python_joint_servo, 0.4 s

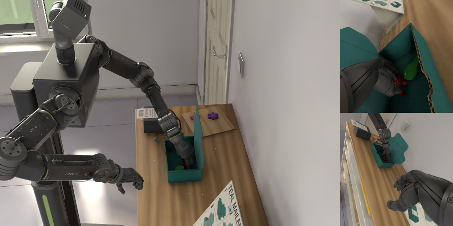R joints 51 112 -82 143 85 -22 -14, 298 -300 217, 4 4 -100, 74 67 5, 36, tips 13 15 104, 17 64 105, 4 63 105, -11 64 102, -23 66 92. L joints 42 31 -79 95 24 -46 21, 482 41 20, 16 13 -98, -63 78 0, 24, tips 13 -23 104, 19 -66 105, 6 -53 105, -8 -36 47, -19 -35 43. Torso joints 894. Base. Camera 548 -1411 1397, -7 79 -60, 100 8 -2
right.servo_j([0.883, 1.954, -1.425, 2.497, 1.479, -0.388, -0.243])
right.gripper.move(0.036)
right.move_thumb(0.013, 0.015, 0.104)
right.move_index(0.017, 0.064, 0.105)
right.move_middle(0.004, 0.063, 0.105)
right.move_ring(-0.011, 0.064, 0.102)
right.move_little(-0.023, 0.066, 0.092)
left.servo_j([0.732, 0.550, -1.380, 1.664, 0.416, -0.809, 0.365])
left.gripper.move(0.024)
left.move_thumb(0.013, -0.023, 0.104)
left.move_index(0.019, -0.066, 0.105)
left.move_middle(0.006, -0.053, 0.105)
left.move_ring(-0.008, -0.036, 0.047)
left.move_little(-0.019, -0.035, 0.043)
torso.move(0.894)
base.move(0.000, 0.000, 0.000)

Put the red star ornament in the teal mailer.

right.servo_j([0.883, 1.952, -1.425, 2.496, 1.481, -0.389, -0.243])
right.gripper.move(0.037)
right.move_thumb(0.012, 0.014, 0.105)
right.move_index(0.017, 0.063, 0.105)
right.move_ring(-0.011, 0.063, 0.102)
left.servo_j([0.722, 0.549, -1.380, 1.653, 0.406, -0.795, 0.366])
left.gripper.move(0.010)
left.move_thumb(0.013, -0.031, 0.102)
left.move_middle(0.005, -0.046, 0.102)
left.move_little(-0.018, -0.035, 0.043)
